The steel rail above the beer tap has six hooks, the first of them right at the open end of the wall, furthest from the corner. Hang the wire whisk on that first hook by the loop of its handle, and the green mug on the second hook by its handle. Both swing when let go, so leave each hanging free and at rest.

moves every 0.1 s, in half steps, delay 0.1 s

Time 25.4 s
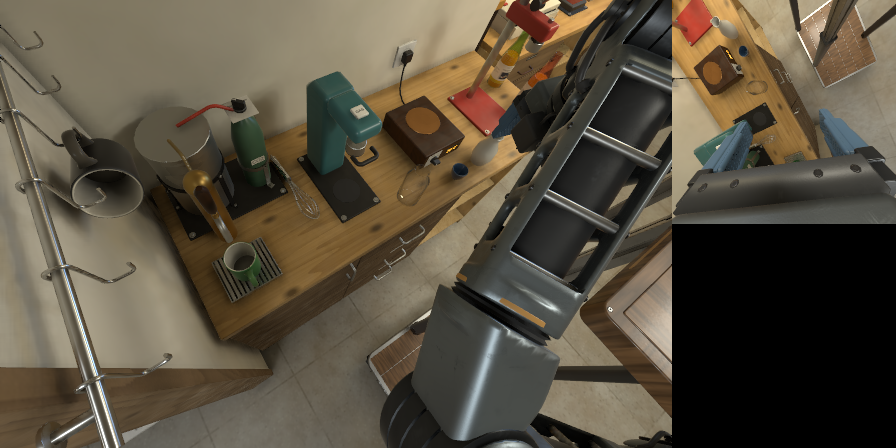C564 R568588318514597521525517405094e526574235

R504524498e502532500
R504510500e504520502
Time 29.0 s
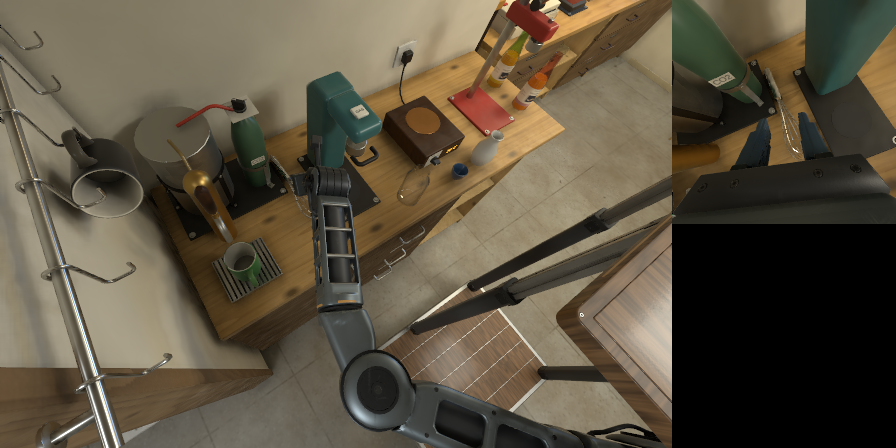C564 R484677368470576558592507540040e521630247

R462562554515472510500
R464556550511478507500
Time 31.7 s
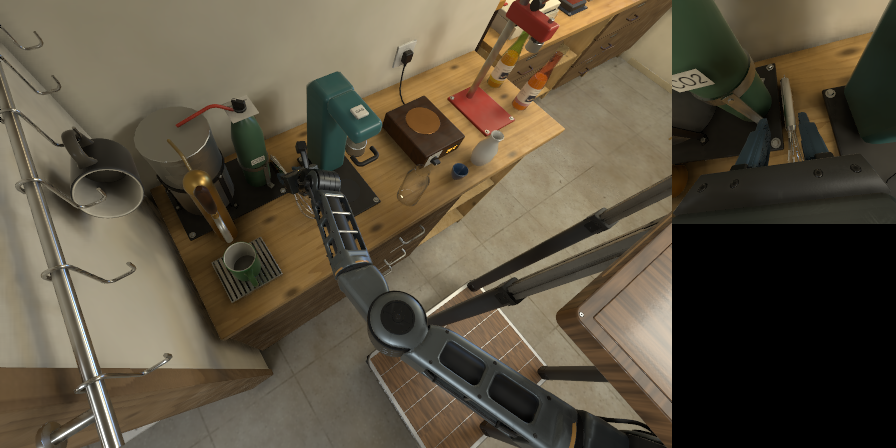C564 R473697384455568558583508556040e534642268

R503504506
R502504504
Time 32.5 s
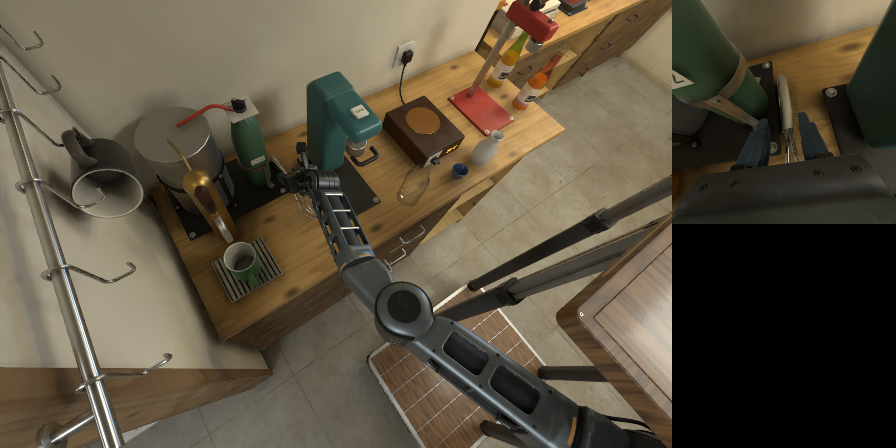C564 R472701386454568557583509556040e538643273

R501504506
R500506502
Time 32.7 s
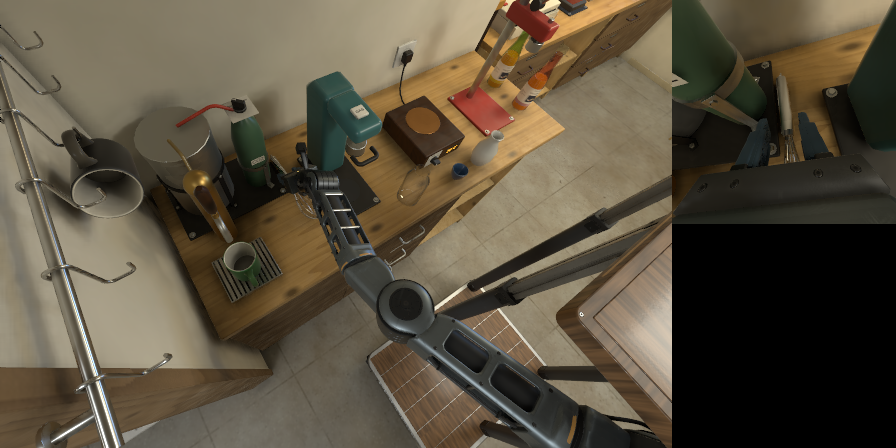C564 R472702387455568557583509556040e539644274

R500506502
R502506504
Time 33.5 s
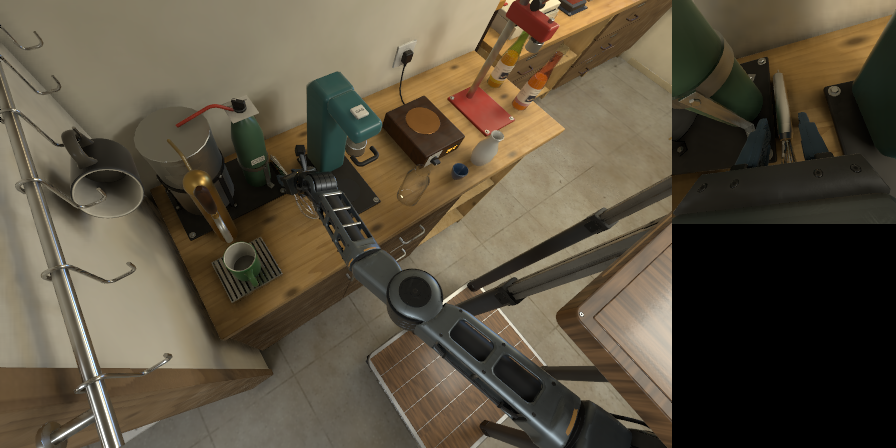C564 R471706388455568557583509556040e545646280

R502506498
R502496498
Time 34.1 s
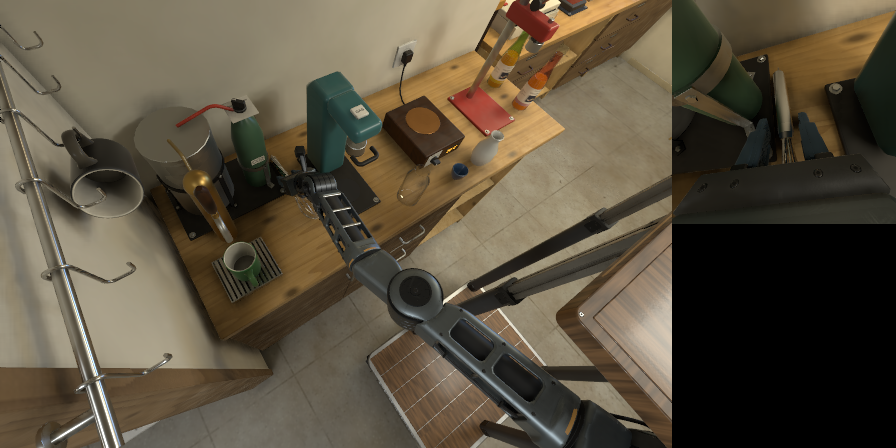C564 R471707388455569557583509556040e545646280

hold
R502494500
R502492500500500500460
hold
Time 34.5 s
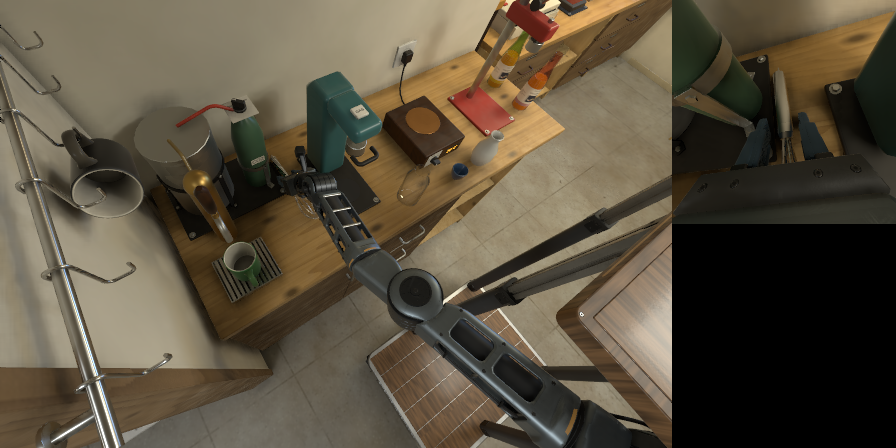C564 R471707388455569557583509556040e545646280

R504494500
hold
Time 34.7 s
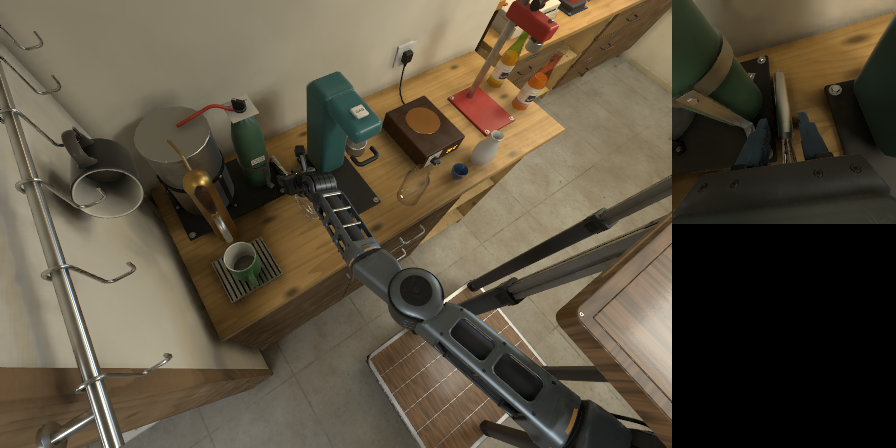C564 R471706388455569557583508556039e546646281

hold
hold
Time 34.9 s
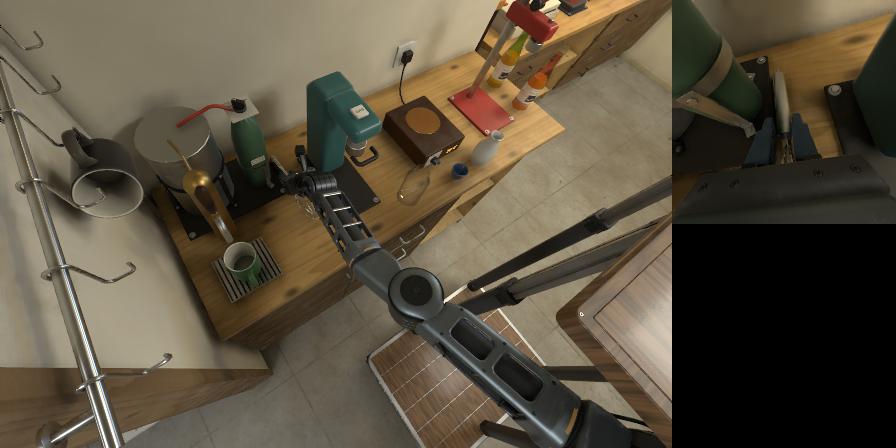C564 R471706388455569557583508556021e546646281

hold
hold
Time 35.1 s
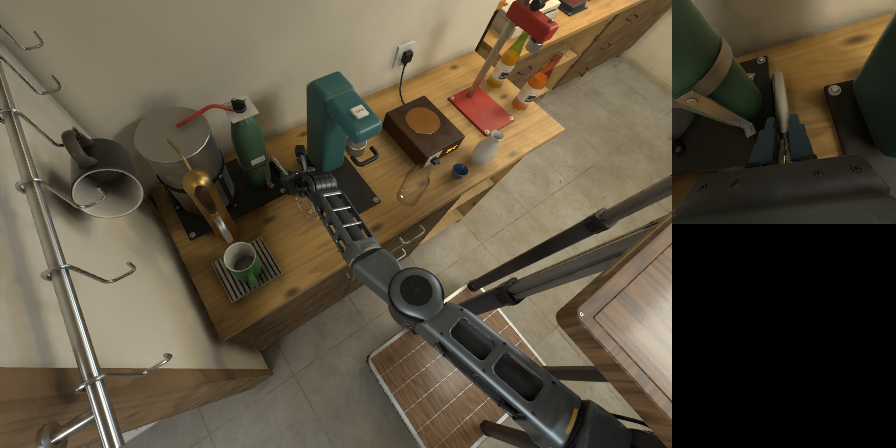C564 R471706388455569557583509556019e546646281

R504488496
R507480493
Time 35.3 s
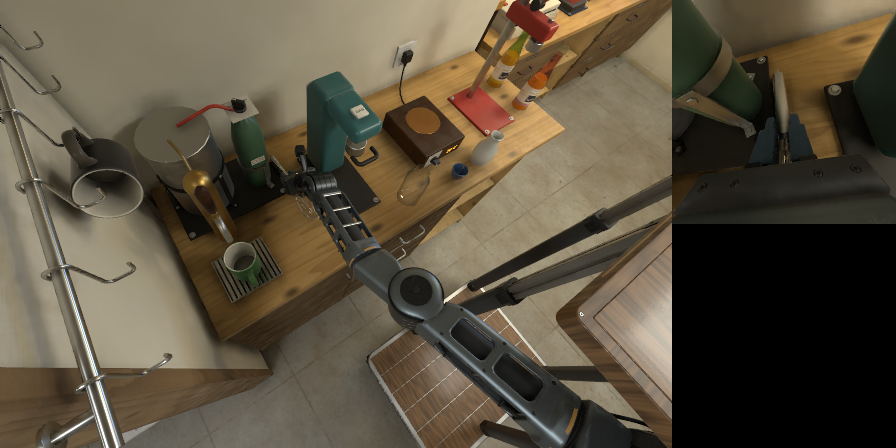C564 R471706388455569557583508556019e546646281

R509466489
R512454483502502500500
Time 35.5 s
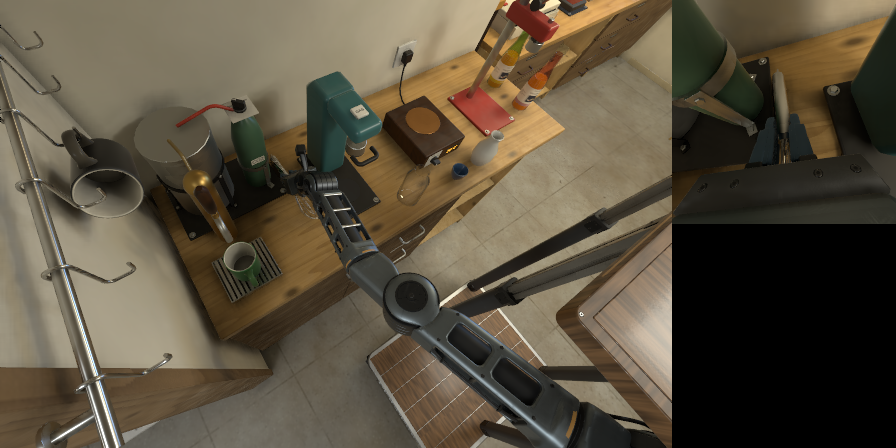C564 R472703387454568557583509556019e540644275

R515448471508504499500
R518448462515506496500
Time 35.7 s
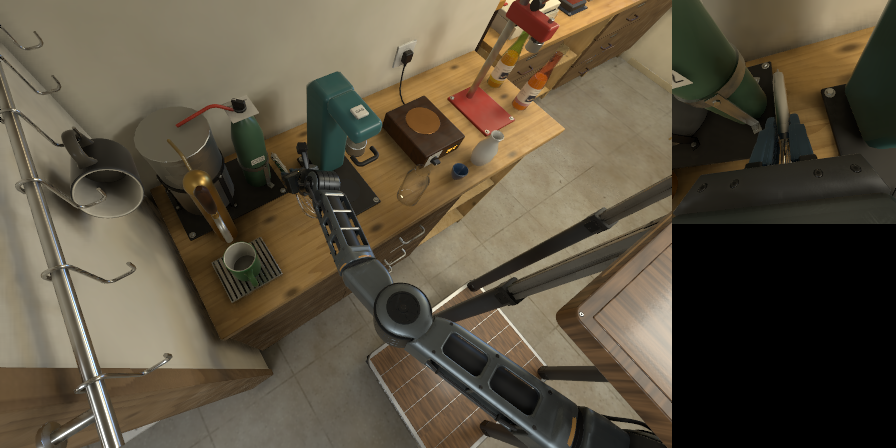C564 R473699385455568558583508555019e537643272

R519450452521510492500
R520452448527512491500
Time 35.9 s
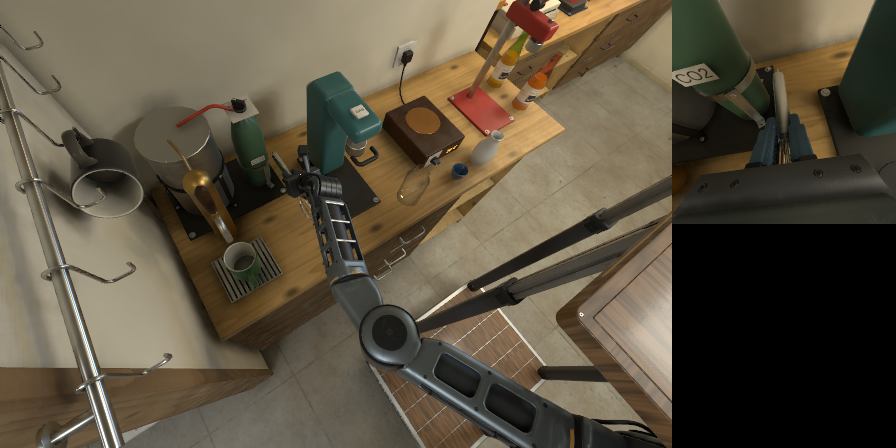C564 R475694381457565563584503553019e530642262

R518454442531514489500
R520452442531516489500
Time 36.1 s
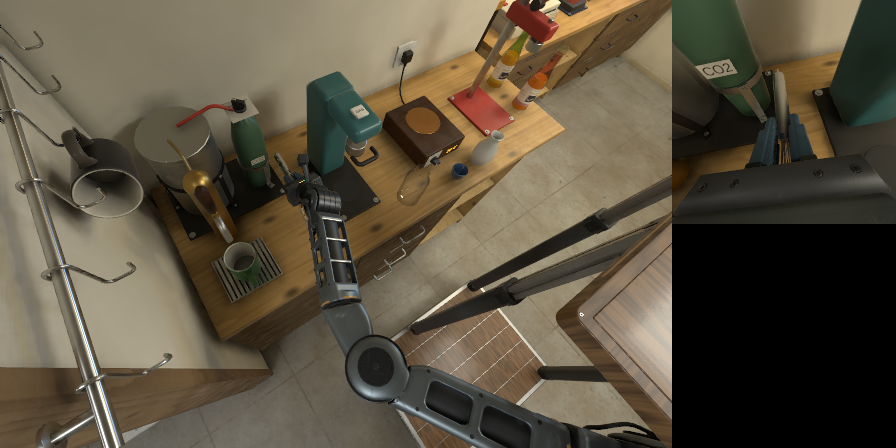C564 R477688373464557574587492548019e523645244

R521452440533516490500
R521452440534514488500
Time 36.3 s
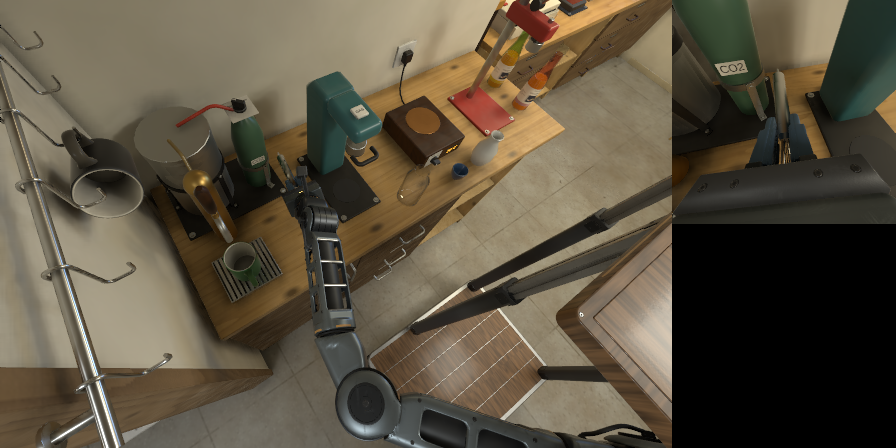C564 R479685368469551580589486543019e521646237

R519454438534514488500e488514404
R519454440533516490500e487492412
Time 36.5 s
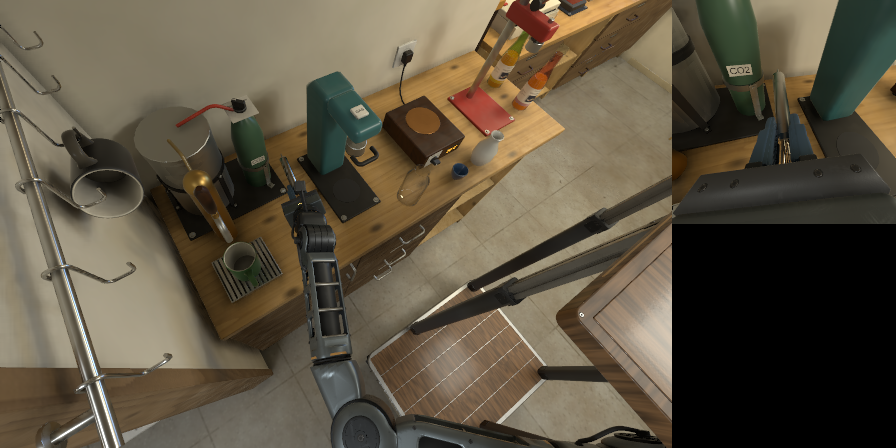C564 R481680362475542587590477537019e520650226

R518460448529514491500
R515464455523510492500e492480443
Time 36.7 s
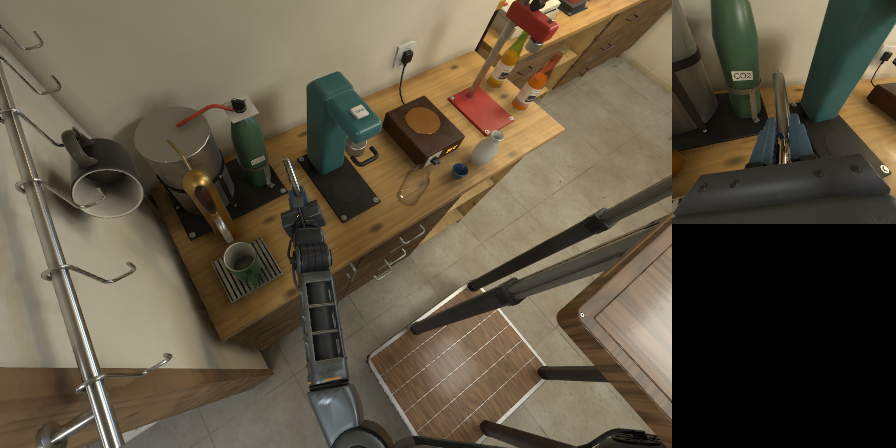C564 R483676355481532593591470529019e519649217

R514466459521510494500e504512448
R515462453525510493500e526576446
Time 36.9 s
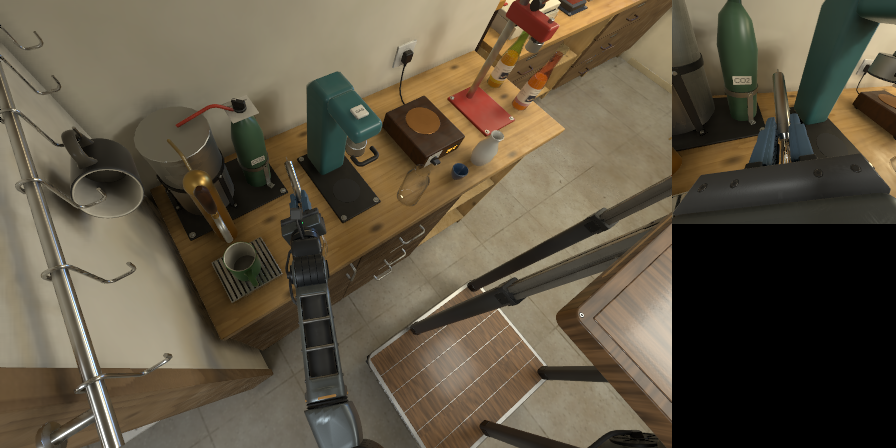C564 R484672351485525596591466523019e518648210

R518452444529510489500e548624449
R517440435530506487500e546602447
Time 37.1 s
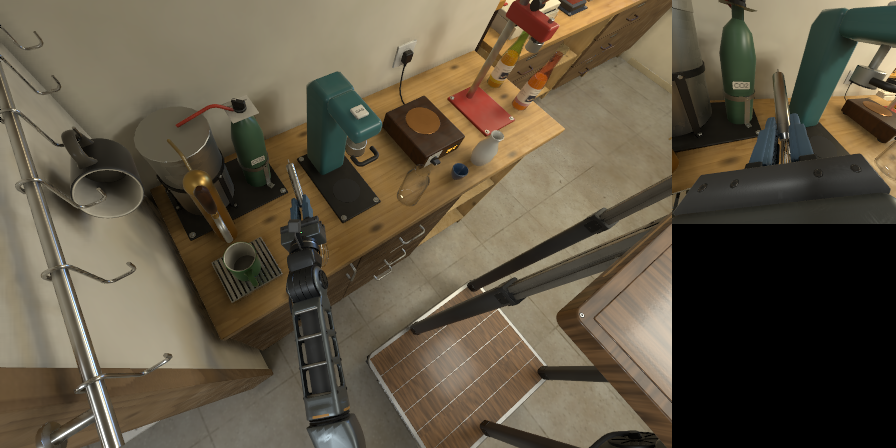C564 R486667344490514599590459514019e523661201

R515432435524500484500e530550443
R514436445516494484500e506492442
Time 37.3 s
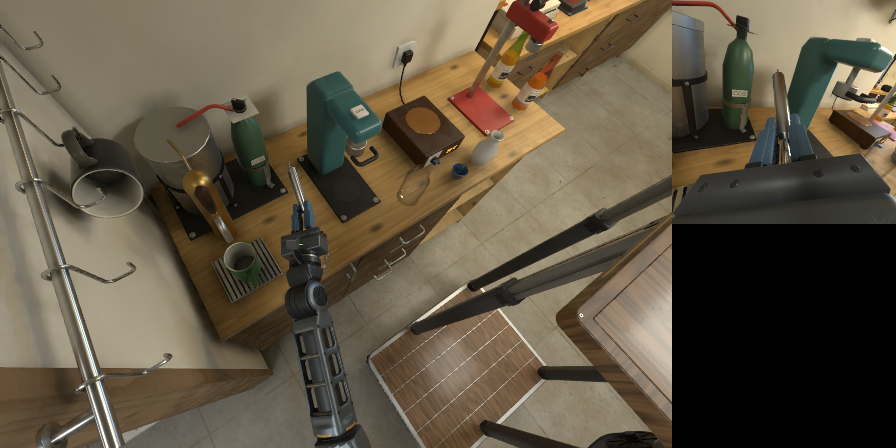C564 R488662338491506599589455511019e525665198

R512444459510490483500e484436442
R512448465508490485500e470386446
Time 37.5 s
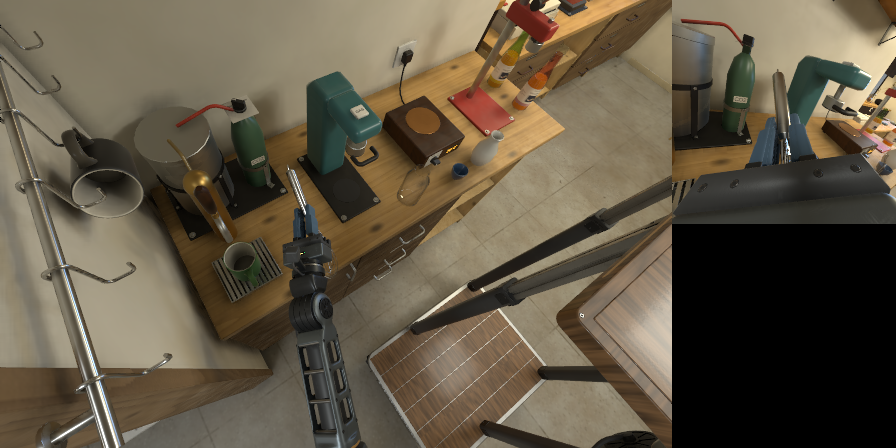C564 R489656333488502599585449511019e526664192

R514448465506490485500e467346452
R512444459504488480500e478340459
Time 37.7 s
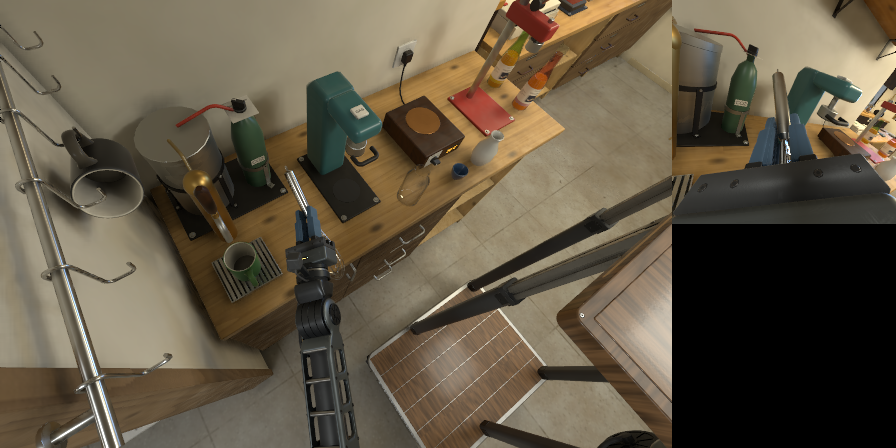C564 R490650329484499599582444512019e523652185

R511440455504486480500e494358463
R511434451506484479500
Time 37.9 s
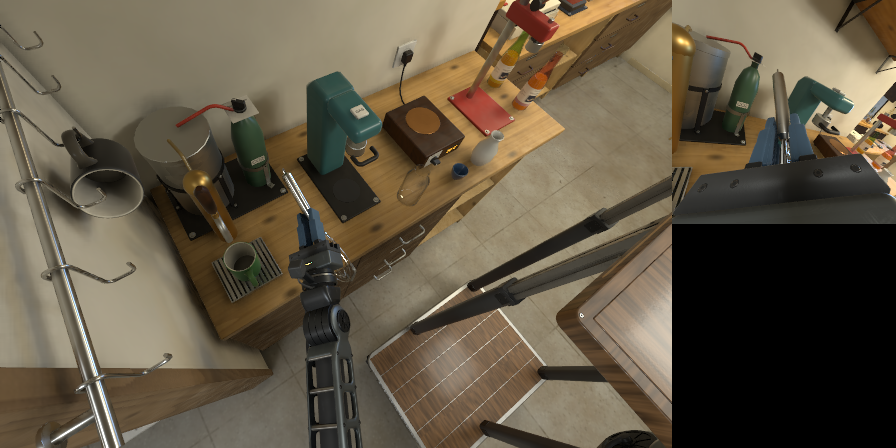C564 R491643323478499598575436516019e520626179

R514422445507480475500
R515416439507478473500
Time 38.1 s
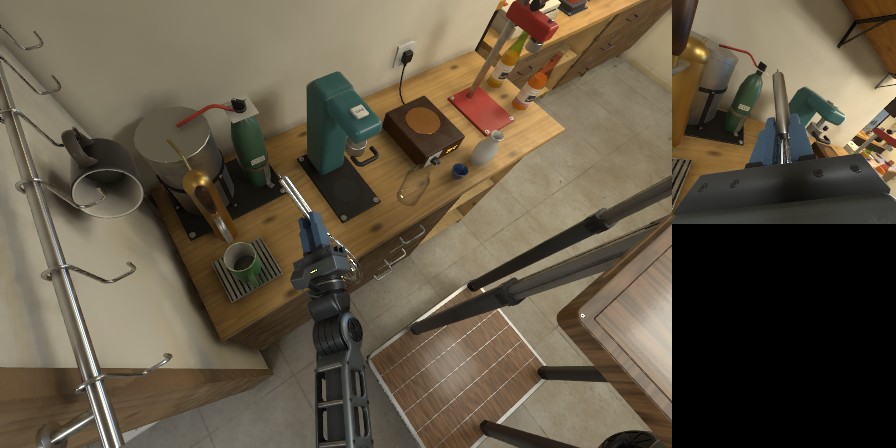C564 R492637318473498596569430518019e521620177

R517414437507478473500e539384458
R515414435509480473500e549390457
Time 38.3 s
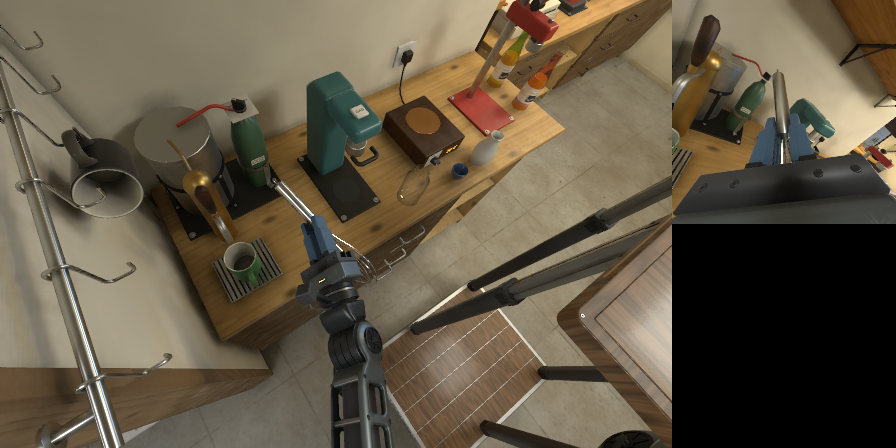C564 R494628311464499593560423522019e524605172

R517414437509480471500e555404456
R517412437509478471500e556432448
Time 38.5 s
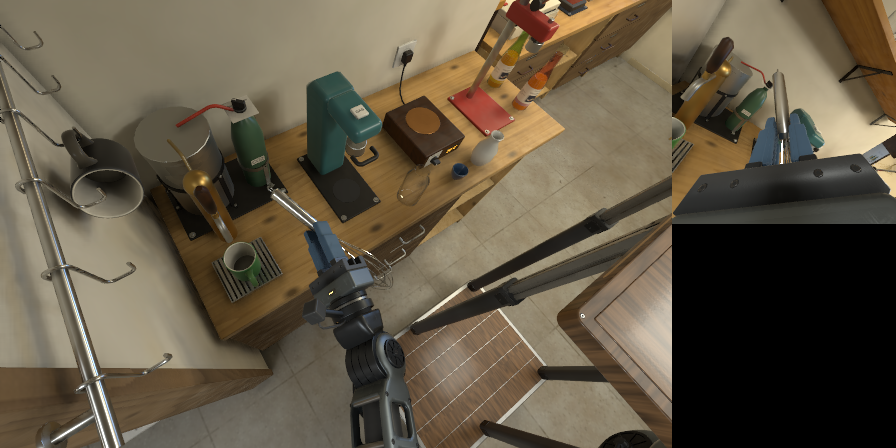C564 R495619304457500590550416523019e530593168

R515412437509478473500e556452444
R515414435509478473500e559462442
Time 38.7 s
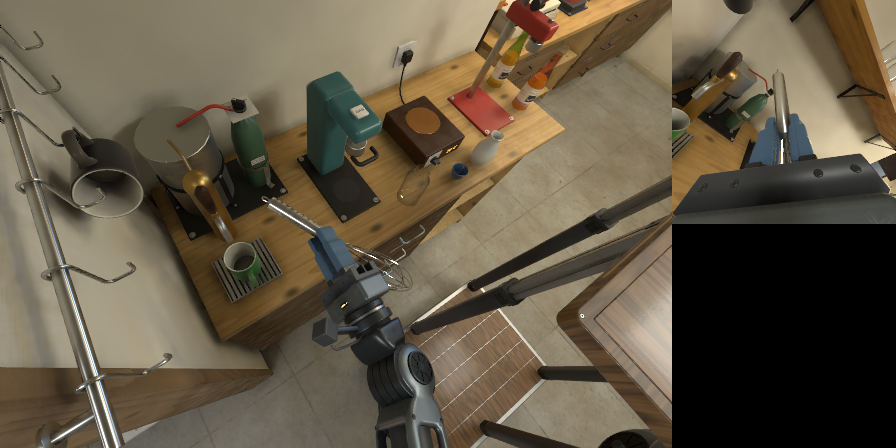C564 R497610297449502586538411524019e536584162

R515416435509480473500e561468442
R515420435511482475500e555486442
